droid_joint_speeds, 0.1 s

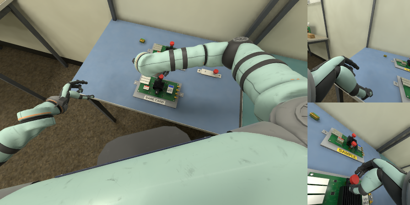R joints 62 35 -78 101 95 -140 -165, 436 -149 65, 0 0 -100, 45 -89 0, 31, tips 13 18 105, 20 61 106, 5 61 105. L joints 6 63 -34 130 23 -42 119, 400 183 131, 23 -73 -65, -95 -31 0, 42, tips 13 -2 104, 13 -77 105, 5 -36 62. Torso joints 305. Base. Head -14 63. Camera 84 -15 610, 37 -11 -92, -24 -97 2

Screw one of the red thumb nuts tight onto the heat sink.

[0.00, 0.01, 0.00, 0.02, 0.00, 0.00, 0.00, 0.62, 0.000, 0.000, 0.000, 0.000, 0.000, 0.000, 0.000, 0.000, 0.000, 0.00, -0.01, 0.00, 0.01, 0.00, -0.02, 0.00, 0.48, 0.000, 0.000, 0.000, 0.000, 0.000, 0.000, 0.000, 0.000, 0.000, 0.000, 0.000, 0.000, 0.00, 0.00, 0.00]
